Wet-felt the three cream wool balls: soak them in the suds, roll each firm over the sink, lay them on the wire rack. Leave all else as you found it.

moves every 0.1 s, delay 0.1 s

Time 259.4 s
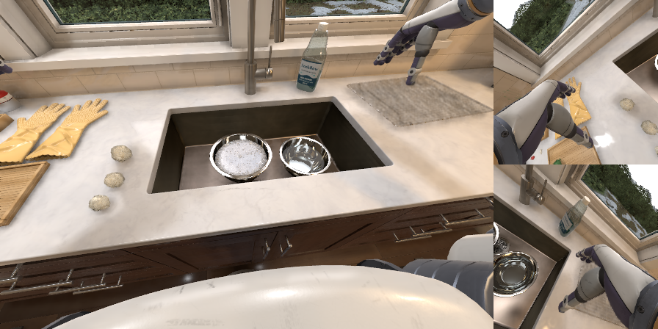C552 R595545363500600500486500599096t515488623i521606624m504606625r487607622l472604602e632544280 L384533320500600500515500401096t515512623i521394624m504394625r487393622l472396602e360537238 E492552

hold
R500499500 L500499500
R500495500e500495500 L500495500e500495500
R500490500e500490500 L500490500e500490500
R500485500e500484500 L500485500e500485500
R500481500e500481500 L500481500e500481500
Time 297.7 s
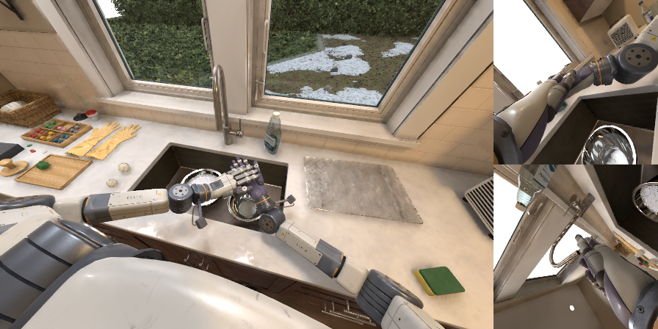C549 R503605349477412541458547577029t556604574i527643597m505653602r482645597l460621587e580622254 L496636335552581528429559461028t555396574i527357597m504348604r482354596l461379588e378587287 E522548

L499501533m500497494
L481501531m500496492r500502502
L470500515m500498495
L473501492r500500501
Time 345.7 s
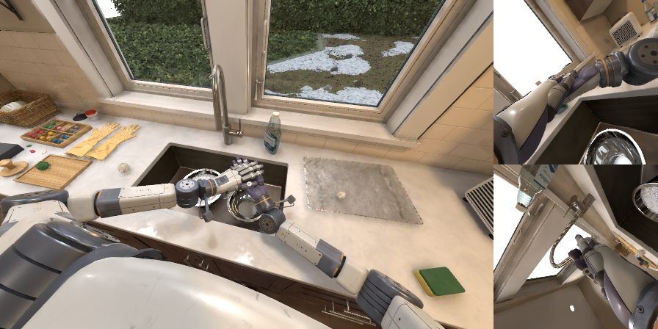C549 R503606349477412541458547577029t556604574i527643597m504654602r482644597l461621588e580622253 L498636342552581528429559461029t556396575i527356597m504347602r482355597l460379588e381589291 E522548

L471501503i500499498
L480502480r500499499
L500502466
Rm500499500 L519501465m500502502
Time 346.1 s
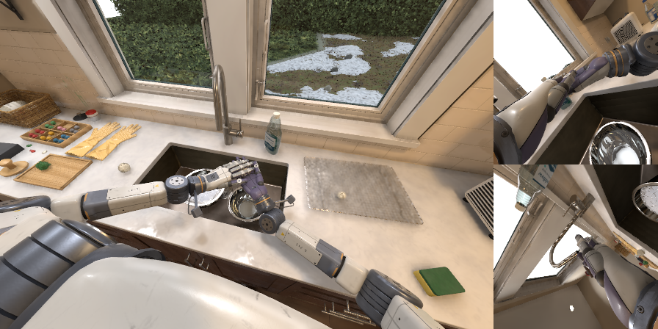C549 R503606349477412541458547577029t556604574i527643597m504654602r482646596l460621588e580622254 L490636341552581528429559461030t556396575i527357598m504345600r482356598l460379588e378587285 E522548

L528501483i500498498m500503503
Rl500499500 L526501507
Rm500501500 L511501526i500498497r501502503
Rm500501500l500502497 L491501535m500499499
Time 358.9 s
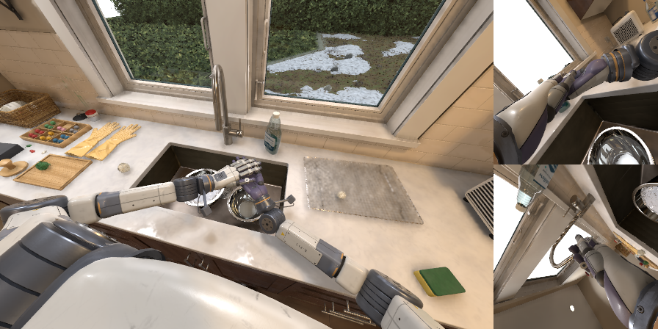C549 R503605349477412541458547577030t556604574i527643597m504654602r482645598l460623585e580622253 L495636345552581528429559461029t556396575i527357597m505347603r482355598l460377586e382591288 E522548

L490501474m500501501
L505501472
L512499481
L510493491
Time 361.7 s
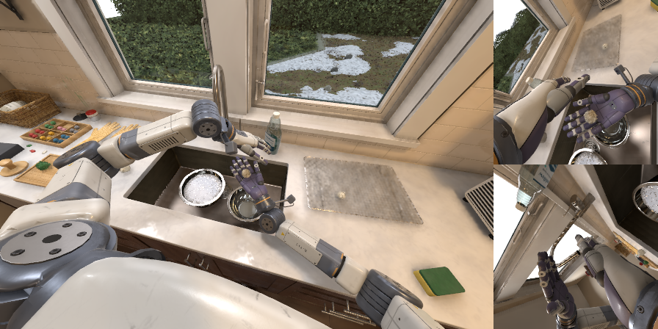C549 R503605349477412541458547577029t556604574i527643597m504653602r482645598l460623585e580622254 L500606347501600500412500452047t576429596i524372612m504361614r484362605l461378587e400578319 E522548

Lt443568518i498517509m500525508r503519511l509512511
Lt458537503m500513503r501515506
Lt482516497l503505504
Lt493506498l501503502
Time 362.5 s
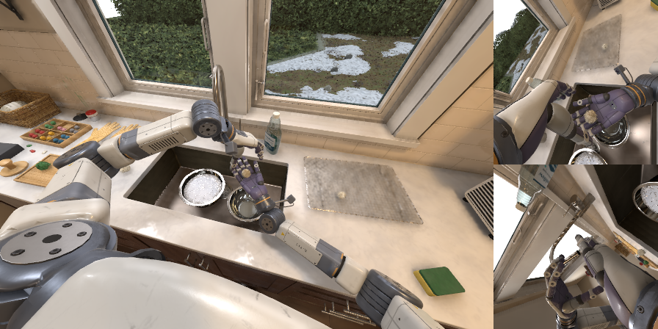C549 R503605349477412541458547577029t556604574i527643597m504653602r482645598l460623585e580622254 L500606347501600500412500452091t515506624i521403625m505398625r487399622l472399604e400578319 E522548

L500509498t500488500i500512500m499512500r500511500l500506503
L500508499t500487500i500513500m499512500r500511500l500511503
L500508499t500487500i500511500m500512500r500511500l500517502
L499508499t500490500i500505500m500512500r500511500l500513501
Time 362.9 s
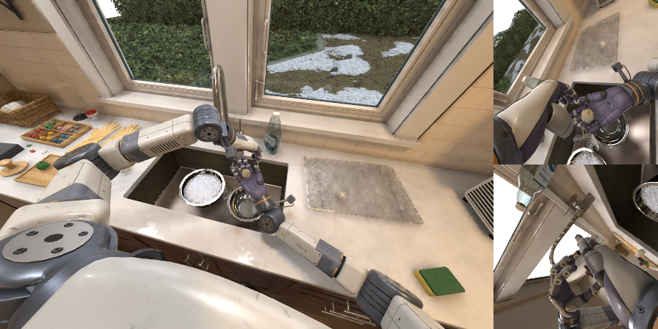C549 R503605349477412541458547577029t556604574i527643597m504653602r482645598l460623585e580622254 L500609346500600500412500453058t515490624i521420625m504414625r487413622l472412609e400579319 E522548

L499507499t500497500i500503500m500505500r500505500l500505500
L499507499t500498500m500504500r500505500l500501500
L500507499i500502500m500501500
L500507499t500501500i500501500r500502500
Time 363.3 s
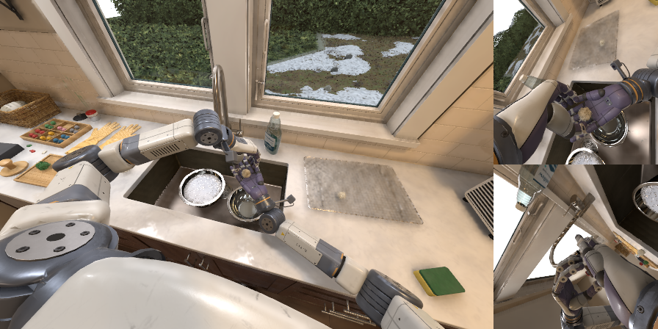C549 R503605349477412541458547577029t556604574i527643597m504653602r482645598l460623585e580622254 L500612346500600500412500453045t515484624i521424625m504423625r487422622l472421609e399580318 E522548

L500505499t500498500i500501500m500501500r500501500
L500505499t500499500i500499500
L500507499t500497500i500501500
L500510500t500499500m500501500r500503500l500502500
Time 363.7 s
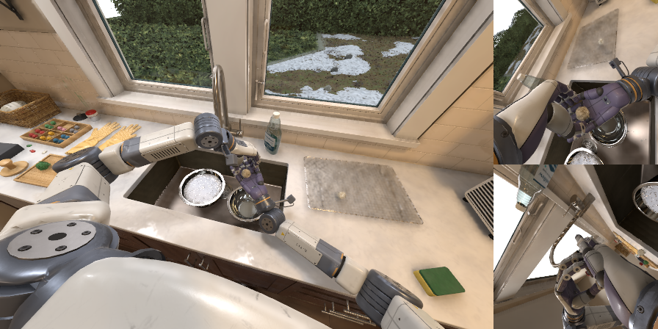C549 R503605349477412541458547577029t556604574i527643597m504653602r482645598l460623585e580622254 L500615346500600500412500453043t515483624i521425625m504424625r487423622l472421609e399581317 E522548

L500511500t500489500i500511500m500511500r500511500l500511500
L500509500t500496500i500501500m500501500r500506500l500506500
L500505500t500499500i500501500m500501500l500501500
Lt500496500i500504500m500505500r500503499l500503500
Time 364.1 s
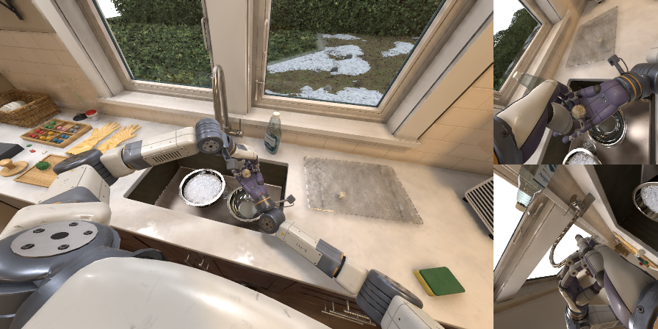C549 R503605349477412541458547577029t556604574i527643597m504653602r482645598l460623585e580622254 L500618345500600500412500453032t515476624i521430625m504428625r487431622l472429609e399582316 E522548

Lt500496500i500505500m500505500
Lt500495500i500505500m500505500
Lt500496499r500505500l501505500
Lt500492498i500504499m500502499r500505500l501505500
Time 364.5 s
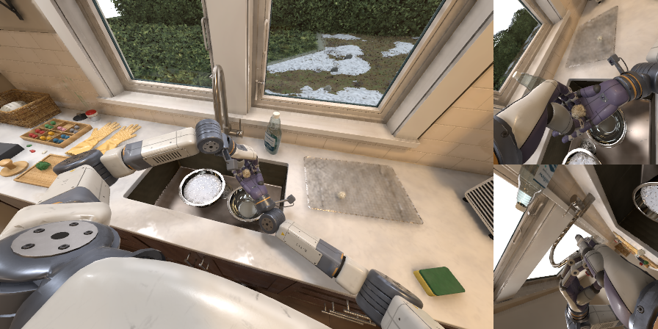C549 R503605349477412541458547577029t556604574i527643597m504653602r482645598l460623585e580622254 L500619345500600500412500453026t515474625i521433626m504433625r487434621l472432609e399583316 E522548

Lt501487497i500507498m500503499
L500494500r500502500l500502500
L500486500
L504474500m500503499l500501500
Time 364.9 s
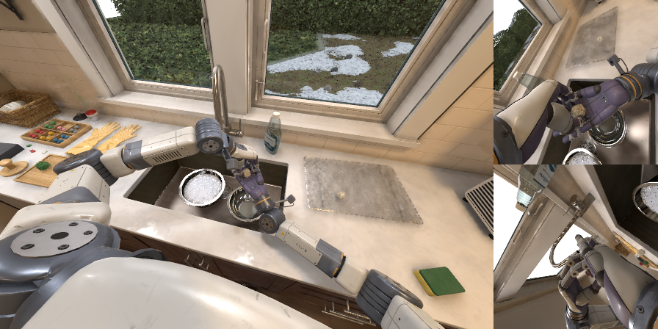C549 R503605349477412541458547577029t556604574i527643597m504653602r482645598l460623585e580622254 L500617345500600500412500453021t515470624i521434625m504434625r487439621l473437609e399582316 E522548

L510467499t501492498r500501500
L528471498500502500500t500493498l500501500
L548483498500503500500t500494498i499505499
L563494498500503501500t500495499
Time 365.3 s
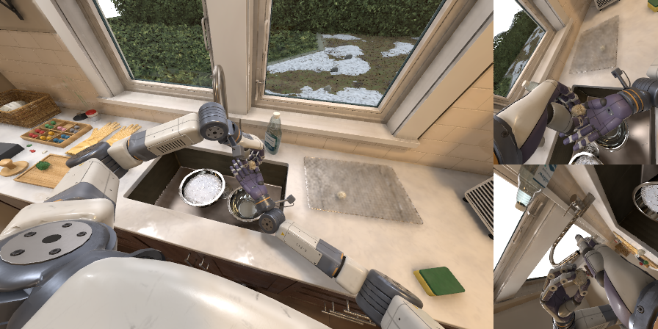C549 R503605349477412541458547577029t556604574i527643597m504653602r482645598l460623585e580622254 L507606345500600500411500454020t515470624i521434625m504434625r487440621l473438609e404581321 E522548

L568499498501503501500
L567503497501504500500i500504499
L565508496500504499500t501495499m500502500e560505513
L561515497500503499500
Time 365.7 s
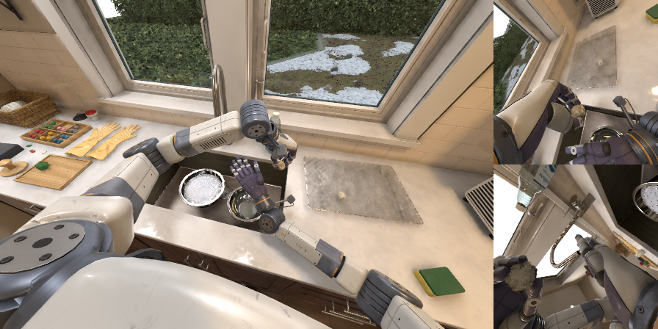C549 R503605349478412541458547577029t556604574i527643597m504653602r482645598l460623585e580622254 L533606344499600500409499459022t515471624i521434625m504435625r487440621l472438609e430585331 E522548

L557521498501503499500t500496499r500501500
L554528498501503499500
L552533498500503500500t500497500i500503500
L550536498500503500500
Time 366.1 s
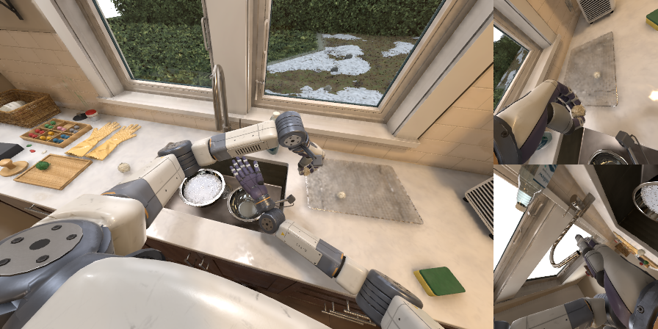C549 R503605349478412541458547577029t556604574i527643597m504653602r482645598l460623585e580622254 L556615343499600500407499462022t515472624i521434625m504435625r487441621l472438609e451588332 E522548

L548537498501503499500m500501500l500501500
L546538498501503499500m500502500r500501500
L543539499500503499500l500501500
L533535500l500501500
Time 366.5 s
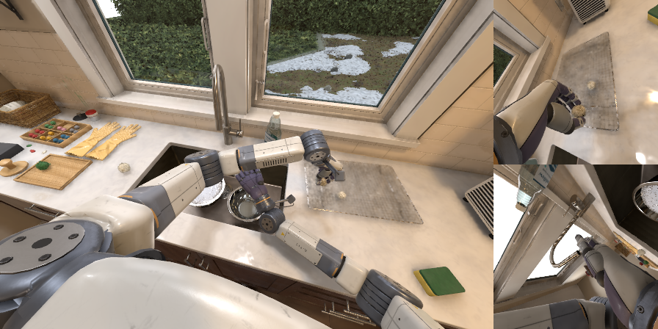C549 R503605349478412541458547577029t556604574i527643597m504653602r482645598l460623585e580622254 L575629342499600500406499467024t515473625i521434626m504435626r487441621l472439609e469592328 E522548

L520532500501501499500t500496499
L508529501
L502528501
L500525501
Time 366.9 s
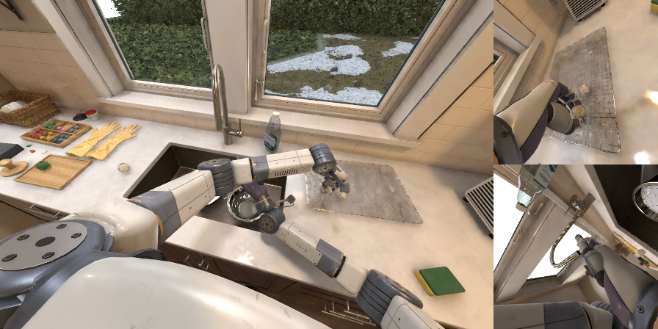C549 R503605349477412541458547577029t556604574i527643597m504653602r482645598l460623585e580622254 L583641342499600501405500468024t515474625i521434626m504435626r487442621l472440609e478595323 E522548

L500522500e500505496
L500514500t500498499i500501499m500500499r500498501l500498500
Lt500504500i500495500m500494500r500490501l499490501
Lt500509500i500489500m500489500r500484500l500486501
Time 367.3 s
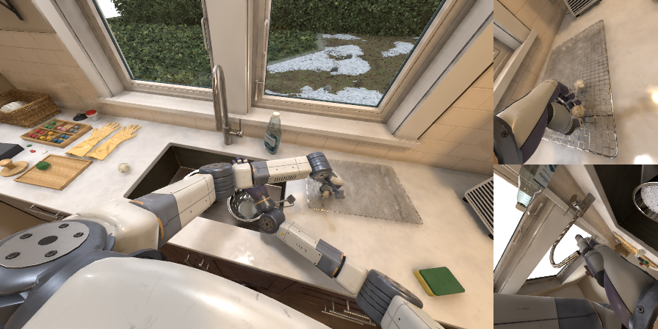C549 R503605349477412541458547577029t556604574i527643597m504653602r482645598l460623585e580622254 L583649342500600501405500468025t515474625i521434626m504434625r487440622l472438609e478598321 E522548

Lt500509500i500489500m500489500r501488500l500486500
Lr500490500l501490499
hold
hold
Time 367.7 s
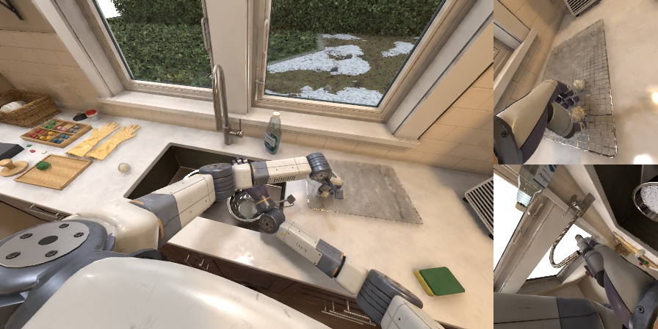C549 R503605349477412541458547577029t556604574i527643597m504653602r482645598l460623585e580622254 L583649342500600501405500468046t515483625i521422626m504423625r487423622l472421609e478598321 E522548

Ll500499500
hold
hold
hold
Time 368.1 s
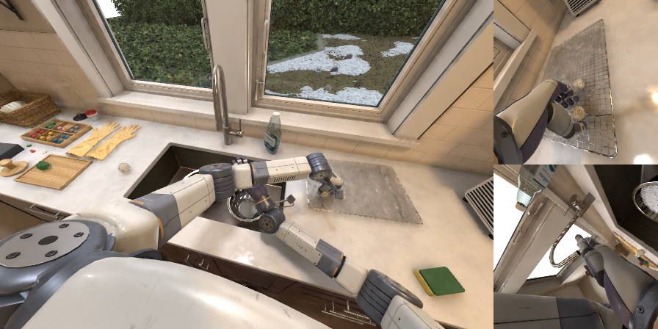C549 R503605349477412541458547577029t556604574i527643597m504653602r482645598l460623585e580622254 L583649342500600501405500468046t515484625i521422626m504423625r487422622l472420609e478598321 E522548

L500491500
L500481500t500506500i500495500m500494500r500494500l500494500
L496466501t500508500i500492500m500492500r500491500l500493500
L489456502500499500500
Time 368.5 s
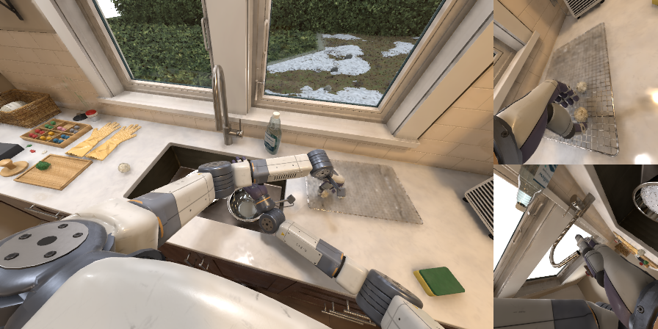C549 R503605349477412541458547577029t556604574i527643597m504653602r482645598l460623585e580622254 L583644342500600501405500468052t515487625i521419626m504419625r487419622l472416609e478597322 E522548

L474450505499497500500l500497500
L459450507499495500500
L448452509499494500500
L443454510500494500500e452484517
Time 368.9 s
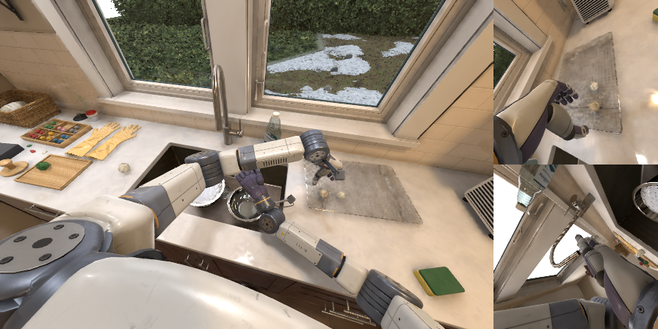C549 R503605349477412541458547577029t556604574i527643597m504653602r482645598l460623585e580622254 L571625344500600500407500463062t515492625i521414626m503415625r487414622l472412609e469592328 E522548

L440460510500494501500e449484514
L437466508499495501500e446486509
L434474507499495501500e442489503
L431482507499495501500
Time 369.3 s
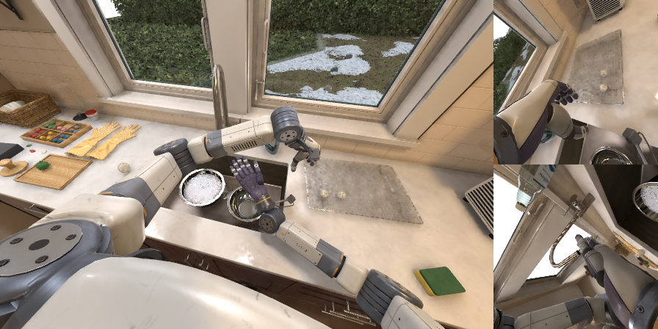C549 R503605349477412541458547577029t556604574i527643597m504653602r482645598l460623585e580622254 L547609348500600501410501456062t515492625i521414626m503415625r487414622l472412609e449587333 E522548

L428490506499494501500
L427496506499495500500
L427500505499495500500
L427501505499495501500
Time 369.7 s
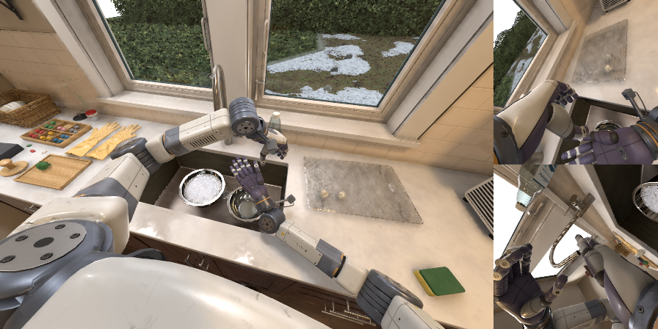C549 R503605349477412541458547577029t556604574i527643597m504653602r482645598l460623585e580622254 L519605350501600500413501450062t515492625i521414626m503415625r487414622l472412609e423584330 E522548

L428501505500495501500
L428501506500495501500
L428502506500494500500
L429504507499493500500
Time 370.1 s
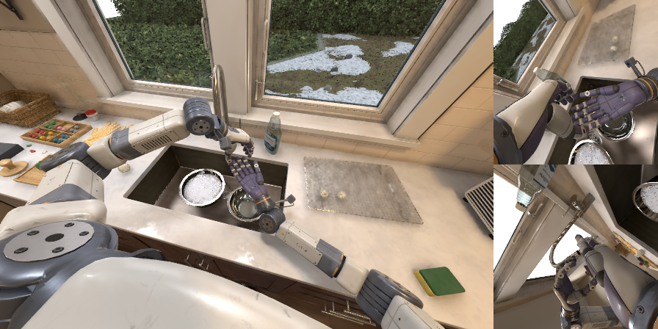C549 R503605349477412541458547577029t556604574i527643597m504653602r482645598l460623585e580622254 L490606352500600500417500444062t515492625i521414626m503415625r487414622l472412609e396577316 E522548

L428506509499491500500
L429508511500489501500
L430510513500487501500
L431512513500487500500
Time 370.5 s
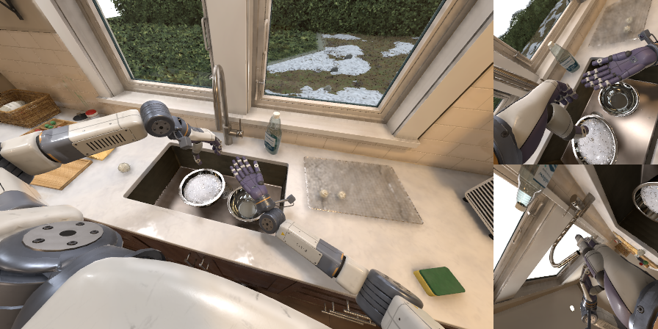C549 R503605349477412541458547577029t556604574i527643597m504653602r482645598l460623585e580622254 L462608356500600500425500433062t515492625i521414626m503415625r487414622l472412609e376560297 E522548

L430514515500485500500e486456464
L431515516500484500500
L431516517500484500500
L432517516500484501500
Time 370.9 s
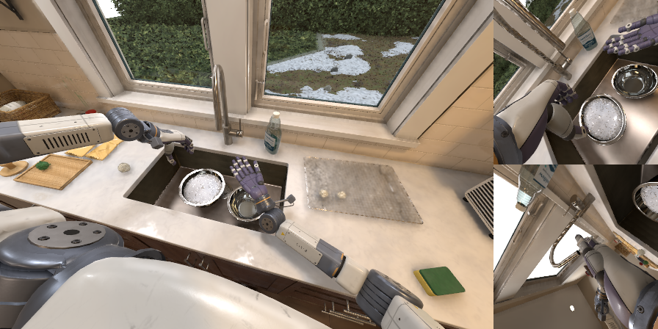C549 R503605349477412541458547577029t556604574i527643597m504653602r482645598l460623585e580622254 L434614362500600500441500419062t515492625i521414626m503415625r487414622l472412609e370542283 E522548

L433517516500484501500
L432517515500484501500
L431516516500484500500
L431516516500484500500
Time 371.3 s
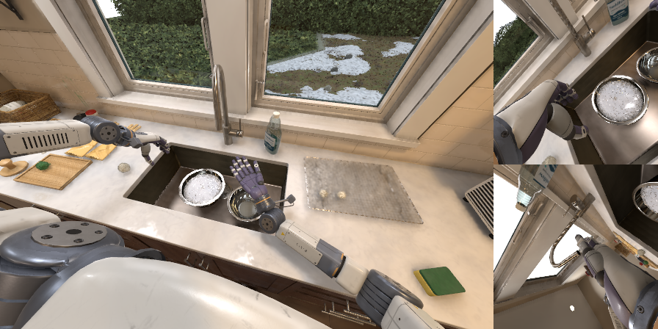C549 R503605349477412541458547577029t556604574i527643597m504653602r482645598l460623585e580622254 L407620368500600500460500408062t515492625i521414626m503415625r487414622l472412609e369536278 E522548

L432516516500484500500
L433516516500484501500
L433516516500484501500
L433516516500484501500
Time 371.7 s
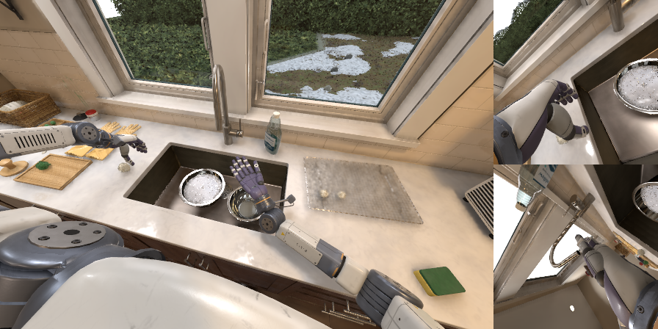C549 R503605349477412541458547577029t556604574i527643597m504653602r482645598l460623585e580622254 L380627374500600499481499402062t515492625i521414626m503415625r487414622l472412609e369539279 E522548

L436515515500485501500
L440514514501486501500
L455511510501489500500
L471508506500493500500
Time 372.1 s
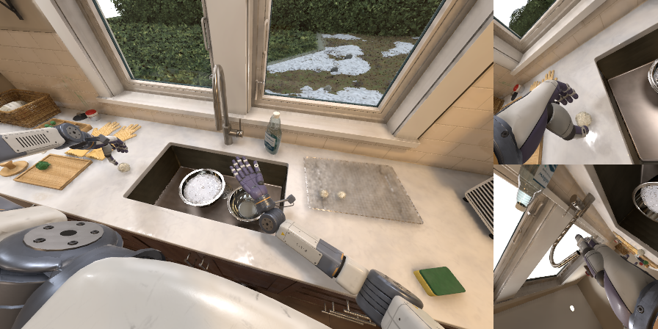C549 R503605349477412541458547577029t556604574i527643597m504653602r482645598l460623585e580622254 L355632380500600500501500400062t515492625i521414626m503415625r487414622l472412609e370547284 E522548

L487504503500497501500
hold
hold
hold
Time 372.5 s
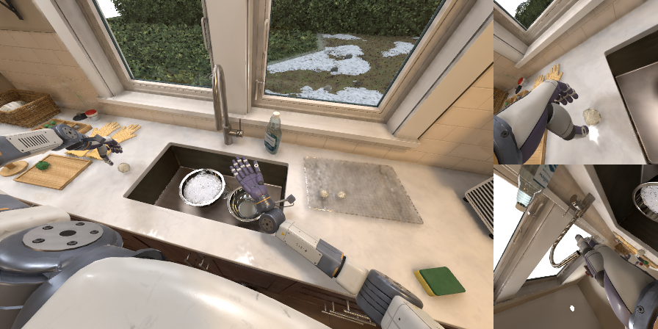C549 R503605349477412541458547577029t556604574i527643597m504653602r482645598l460623585e580622254 L349634381500600500506500400062t515492625i521414626m503415625r487414622l472412609e371550287 E522548

hold
L500506500t500501500i500499500m501499500l500499500
L500513500
L500521500m500499500
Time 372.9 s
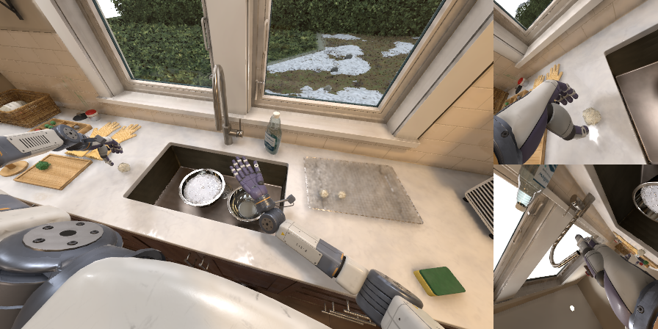C549 R503605349477412541458547577029t556604574i527643597m504653602r482645598l460623585e580622254 L349635381500600500506500400063t515492625i521414626m504414625r487414622l472411609e371550287 E522548

L500525500500499500500
L500528500
L500528500t500495500i500505500m500506500r500506500l501504500
L500523500t500489500i500511500m500512500r500512500l501510500
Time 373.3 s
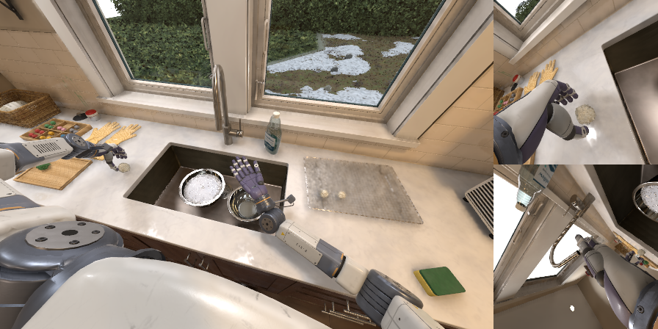C549 R503605349477412541458547577029t556604574i527643597m504653602r482645598l460623585e580622254 L349645381500600500507500400063t515492625i521414626m504414625r487414622l472411609e372555290 E522548

L501518500t500489500i500512500m500512500r500512500l500510500
L500510500t500490500i500512500m500512500r500512499l500510499
Lt500491500i500506500m500505500r500506499l500509500
Lt500497500i500506500m500505500r500504500l500504500
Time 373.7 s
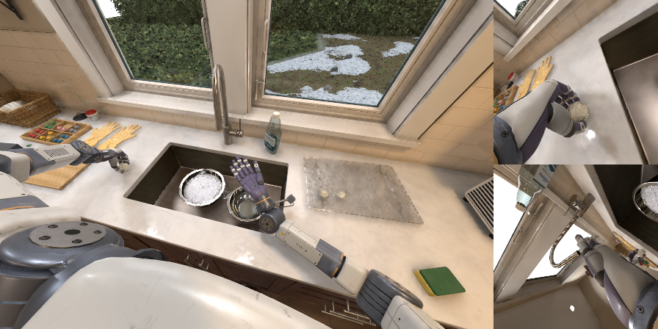C549 R503605349477412541458547577029t556604574i527643597m504653602r482645598l460623585e580622254 L349651381500600500507500400037t515481625i521428626m504428626r487429622l473425609e374559293 E522548

Lt500495500l500503500
Lt501496499r500506500l500506500
Lt501491498i499506499m500504499r500506500l500507500
Lt501487497i499508498m500505498r500506500l500506500
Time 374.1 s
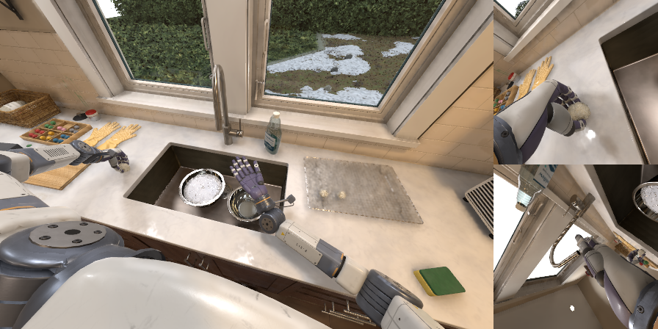C549 R503605349477412541458547577029t556604574i527643597m504653602r482645598l460623585e580622254 L349651381500600500507500400032t515478625i521430626m504431626r487434622l473431609e374559293 E522548

Lt500490498i500506498
Lt500494499i500504499m500503499
Lt500497500l500501500
L500498500t500498500i500502500m500501500
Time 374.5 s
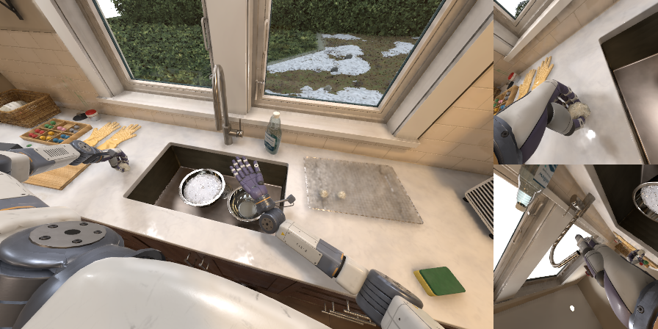C549 R503605349477412541458547577029t556604574i527643597m504653602r482645598l460623585e580622254 L349651381500600500507500400025t515473624i521434625m504433625r487438622l472436609e374559293 E522548

L500490500t500498500i500502500r500501500l500501500
L501480500t500498500l500501500
L504466499500501499500r500501500l500501500
L513463498499504499500m500502500r500501500l500501500
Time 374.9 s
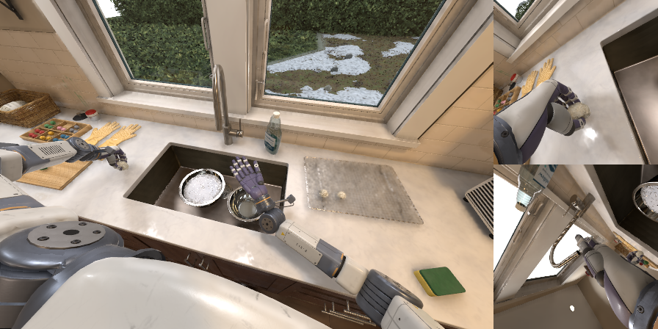C549 R503605349477412541458547577029t556604574i527643597m504653602r482645598l460623585e580622254 L350646381500600500507500400028t515476625i521433626m504433625r487439622l472437609e373557291 E522548

L532472497498510500500t500497499
L552489496498515501500
L563501496498518501500
L566507495497519501500
